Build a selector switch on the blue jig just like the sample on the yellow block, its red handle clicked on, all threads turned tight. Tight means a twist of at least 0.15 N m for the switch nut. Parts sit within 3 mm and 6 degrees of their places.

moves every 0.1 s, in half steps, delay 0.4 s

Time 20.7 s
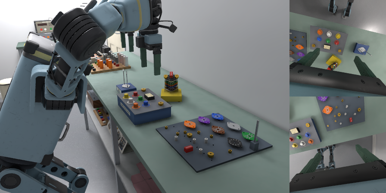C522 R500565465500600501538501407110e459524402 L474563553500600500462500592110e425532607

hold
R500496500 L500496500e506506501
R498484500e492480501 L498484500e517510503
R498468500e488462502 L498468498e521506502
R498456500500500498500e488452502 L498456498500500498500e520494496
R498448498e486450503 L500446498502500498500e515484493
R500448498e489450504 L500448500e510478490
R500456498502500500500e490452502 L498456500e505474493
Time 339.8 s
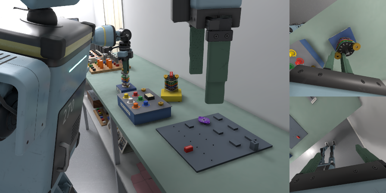C522 R518533333501600500499500400110e450486297 L465607605500600500550500587020e406547556

L500500500500608498500
L500500500500608498500e498504498
L500500500502608498500
L500500500502606498500
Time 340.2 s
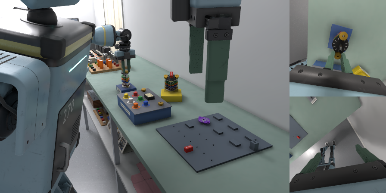C522 R518533333501600500499501400110e450485297 L464607604499600500598501522020e406547556

L500500500500606498500e498502500
L500502500500608500500
L500502500500608498500
L500502500500608498500e500504500
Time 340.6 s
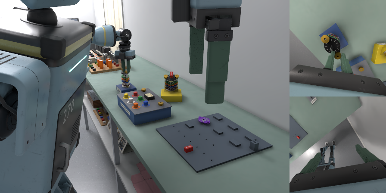C522 R518533333501600500499500400110e450486297 L464607604500600500582500443020e406547556

L500502500500608500500
L500502500502608500500
L500502500502608498500e496504499
L500502500500606498500
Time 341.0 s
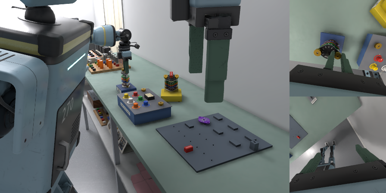C522 R518533333500600500499500400110e450485297 L464607605500600500515500401020e406547556

L500502500500606500500
L500502500500608500500e502502500
L500502500502608500500
L500502500502608498500
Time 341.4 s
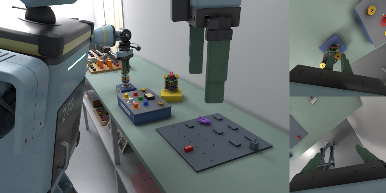C522 R518533333501600500499500400110e450485297 L464607605500600500437500422020e406547556

L500502500500608498500e498502500
L500502500500608500500
L500502500500600500500
L500502500500562500500e500504498
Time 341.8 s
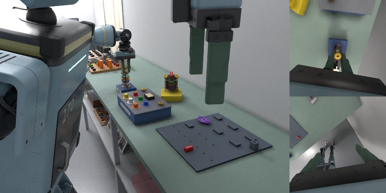C522 R518533333501600501499501400110e450485297 L464607605500600500400500493020e406547556

L500502500500522500500
hold
hold
L500502500500498500510
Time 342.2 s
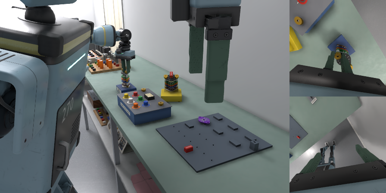C522 R518533333501600500499500400110e450485297 L464607605500600500422500563020e406547556

L500502500500498500505
L500500500
hold
L500500500500492500500
